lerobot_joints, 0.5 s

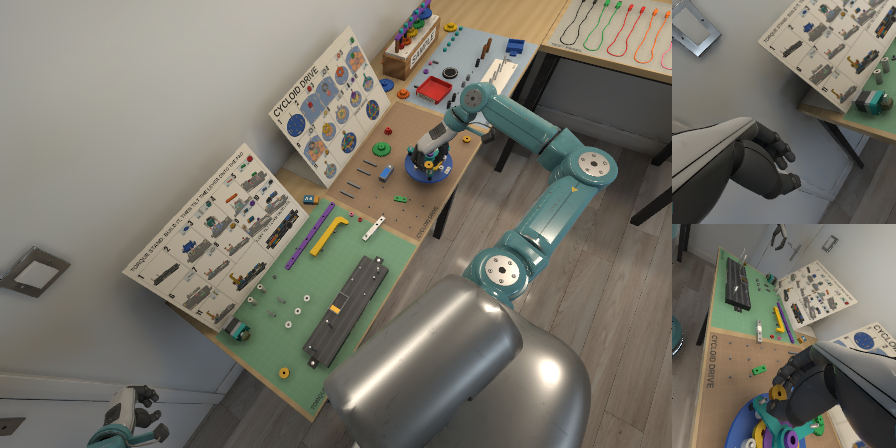R joints 105 108 -87 93 121 -77 -62, 358 -550 114, 0 -1 -100, 70 71 0, 17, tips 15 29 124, 24 61 125, 6 61 126. L joints 125 66 -108 104 86 -56 23, 571 318 143, -1 0 -100, -95 30 1, 16, tips 15 -31 125, 24 -63 126, 7 -63 126. Torso joints 208. Base. Camera 156 47 916, 36 -33 -87, -83 -55 -13
{"right_j1.pos": 105.1, "right_j2.pos": 107.7, "right_j3.pos": -87.1, "right_j4.pos": 93.4, "right_j5.pos": 121.4, "right_j6.pos": -76.6, "right_j7.pos": -62.2, "right_grip.pos": 18, "right_thumb_x.pos": 15.3, "right_thumb_y.pos": 28.8, "right_thumb_z.pos": 124.4, "right_index_x.pos": 24.4, "right_index_y.pos": 61.3, "right_index_z.pos": 125.5, "right_middle_x.pos": 6.3, "right_middle_y.pos": 61.2, "right_middle_z.pos": 125.7, "left_j1.pos": 124.9, "left_j2.pos": 66.4, "left_j3.pos": -108.0, "left_j4.pos": 104.2, "left_j5.pos": 85.6, "left_j6.pos": -56.1, "left_j7.pos": 23.1, "left_grip.pos": 17, "left_thumb_x.pos": 15.0, "left_thumb_y.pos": -31.2, "left_thumb_z.pos": 124.8, "left_index_x.pos": 24.4, "left_index_y.pos": -62.7, "left_index_z.pos": 126.0, "left_middle_x.pos": 6.5, "left_middle_y.pos": -62.5, "left_middle_z.pos": 125.5, "t1.pos": 208.1, "forward.pos": 0.0, "left.pos": 0.0, "turn_left.pos": 0.0}

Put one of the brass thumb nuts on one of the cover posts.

{"right_j1.pos": 105.0, "right_j2.pos": 108.9, "right_j3.pos": -87.4, "right_j4.pos": 93.4, "right_j5.pos": 122.3, "right_j6.pos": -77.1, "right_j7.pos": -62.6, "right_grip.pos": 3, "right_thumb_x.pos": 15.8, "right_thumb_y.pos": 39.3, "right_thumb_z.pos": 121.6, "right_index_x.pos": 23.6, "right_index_y.pos": 57.1, "right_index_z.pos": 124.3, "right_middle_x.pos": 6.1, "right_middle_y.pos": 55.7, "right_middle_z.pos": 123.5, "left_j1.pos": 124.9, "left_j2.pos": 66.4, "left_j3.pos": -108.0, "left_j4.pos": 104.2, "left_j5.pos": 85.6, "left_j6.pos": -56.1, "left_j7.pos": 23.1, "left_grip.pos": 17, "left_thumb_x.pos": 15.1, "left_thumb_y.pos": -30.6, "left_thumb_z.pos": 124.8, "left_index_x.pos": 24.4, "left_index_y.pos": -62.8, "left_index_z.pos": 125.9, "left_middle_x.pos": 6.5, "left_middle_y.pos": -62.6, "left_middle_z.pos": 125.6, "t1.pos": 208.1, "forward.pos": 0.0, "left.pos": -0.2, "turn_left.pos": 0.0}
